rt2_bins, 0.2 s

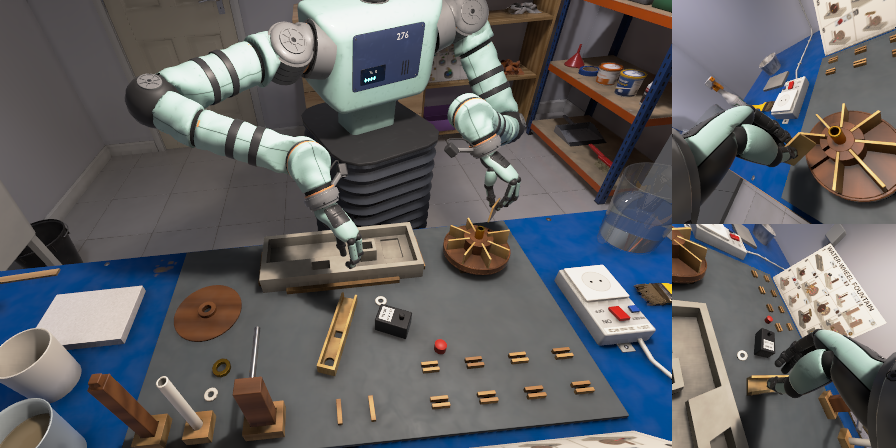R 430 -278 133, 0 0 -100, 98 18 0, 16, tips 12 25 105, 17 54 106, 3 53 105. L 439 80 130, 10 -10 -99, -89 -46 -4, 0, tips 13 -34 104, 18 -46 105, 3 -46 105. Base. Camera 887 -469 650, -71 27 -66, 41 91 -7

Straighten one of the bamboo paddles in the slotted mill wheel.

0 128 128 128 128 128 128 203 128 128 128 128 128 128 128 128 128 129 125 127 140 135 129 255 128 128 128 128 128 128 128 128 128 128 128 128
